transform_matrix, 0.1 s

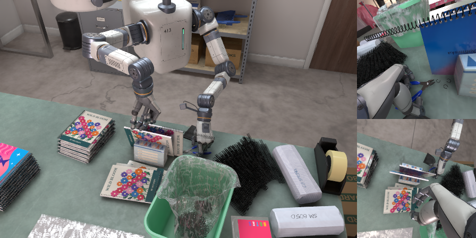R 468 -356 272, 18 -56 -81, -24 77 -59, 18, tips 15 30 124, 24 64 125, 6 63 125, -10 40 66, -21 39 59. L 462 -105 4, -9 -28 -96, -95 30 0, 32, tips 15 -14 108, 16 -79 109, 6 -43 75, -10 -40 66, -21 -39 59. Camera 1192 -614 977, -64 38 -66, 50 86 0
right matrix: -0.954 -0.240 0.179 0.468 -0.299 0.771 -0.562 -0.356 -0.003 -0.590 -0.807 0.272; gripper: 0.018; thumb: 0.015 0.030 0.124; index: 0.024 0.064 0.125; middle: 0.006 0.063 0.125; ring: -0.010 0.040 0.066; little: -0.021 0.039 0.059
left matrix: -0.285 -0.954 -0.087 0.462 -0.913 0.298 -0.278 -0.105 0.291 0.000 -0.957 0.004; gripper: 0.032; thumb: 0.015 -0.014 0.108; index: 0.016 -0.079 0.109; middle: 0.006 -0.043 0.075; ring: -0.010 -0.040 0.066; little: -0.021 -0.039 0.059

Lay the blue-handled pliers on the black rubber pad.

right index: 0.024 0.063 0.125
left matrix: -0.289 -0.954 -0.086 0.462 -0.912 0.301 -0.278 -0.105 0.291 -0.002 -0.957 -0.003; middle: 0.006 -0.044 0.075; little: -0.021 -0.039 0.060
